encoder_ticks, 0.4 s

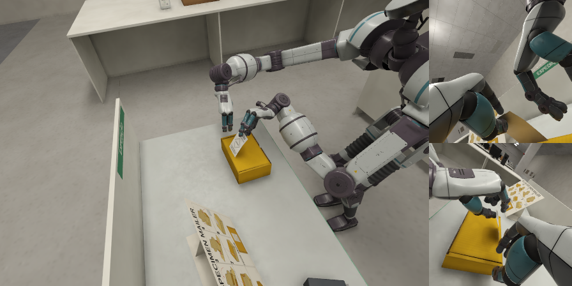R joints 87 39 -51 89 93 -75 -42, 774 -121 144, 1 6 -100, 16 99 7, 29, tips 21 33 153, 30 83 154, 5 83 154. L joints 63 8 -59 108 -63 -106 62, 724 0 182, 65 51 -57, -46 -34 -82, 3, tips 21 -41 153, 24 -75 155, 8 -54 93. Torso joints 429. Base. Camera 913 740 904, -5 -70 -71, -98 15 -8
3040,2497,1462,3065,3102,1191,1567,29,21,33,153,30,83,154,5,83,154,2761,2137,1375,3275,1330,847,2748,3,21,-41,153,24,-75,155,8,-54,93,429,0,0,2048

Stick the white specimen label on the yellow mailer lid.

3040,2497,1462,3066,3102,1191,1567,29,21,34,153,30,83,154,5,83,154,2712,2149,1340,3265,1235,861,2813,3,21,-41,154,24,-75,155,8,-54,93,429,0,0,2048
